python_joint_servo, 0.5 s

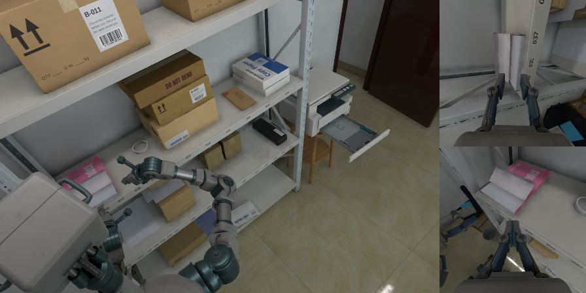R joints 75 38 -42 109 -112 79 20, 567 -101 682, 63 52 -57, 64 -77 0, 0. L joints 37 -11 -31 124 -24 -97 109, 537 41 620, 94 -1 -33, -33 -2 -94, 30. Torso joints 549. Base. Camera -343 -145 1581, 63 -30 -72, -57 -81 -16
right.servo_j([1.304, 0.660, -0.729, 1.904, -1.947, 1.378, 0.353])
right.gripper.move(0.000)
left.servo_j([0.650, -0.194, -0.533, 2.167, -0.426, -1.697, 1.899])
left.gripper.move(0.030)
torso.move(0.549)
base.move(0.000, 0.000, 0.000)

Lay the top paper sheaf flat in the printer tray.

right.servo_j([1.300, 0.665, -0.725, 1.903, -1.942, 1.375, 0.348])
left.servo_j([0.652, -0.198, -0.539, 2.160, -0.431, -1.696, 1.902])
base.move(0.005, 0.055, 0.000)
